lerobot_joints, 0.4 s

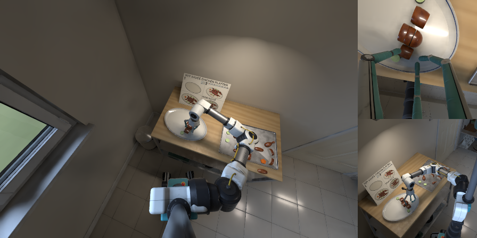R joints 67 42 -65 103 -107 101 4, 486 -134 70, 1 1 -100, -63 -77 -1, 41, tips 0 -58 199, 10 5 200, -9 5 199. Torso joints 379. Base. Camera 64 -9 1036, 49 -2 -87, -4 -100 0
{"j1.pos": 66.6, "j2.pos": 42.4, "j3.pos": -64.9, "j4.pos": 103.0, "j5.pos": -106.5, "j6.pos": 100.9, "j7.pos": 4.2, "grip.pos": 23, "thumb_x.pos": 0.0, "thumb_y.pos": -58.1, "thumb_z.pos": 199.3, "index_x.pos": 9.9, "index_y.pos": 5.4, "index_z.pos": 199.8, "middle_x.pos": -9.3, "middle_y.pos": 5.2, "middle_z.pos": 199.5, "t1.pos": 378.6, "forward.pos": 0.0, "left.pos": 0.0, "turn_left.pos": 0.0}

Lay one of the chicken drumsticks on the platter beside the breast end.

{"j1.pos": 64.2, "j2.pos": 57.3, "j3.pos": -60.9, "j4.pos": 106.9, "j5.pos": -102.2, "j6.pos": 99.5, "j7.pos": 2.9, "grip.pos": 23, "thumb_x.pos": 0.0, "thumb_y.pos": -57.9, "thumb_z.pos": 199.3, "index_x.pos": 9.7, "index_y.pos": 5.9, "index_z.pos": 199.9, "middle_x.pos": -9.2, "middle_y.pos": 5.0, "middle_z.pos": 199.5, "t1.pos": 378.6, "forward.pos": 0.0, "left.pos": 0.2, "turn_left.pos": 0.0}
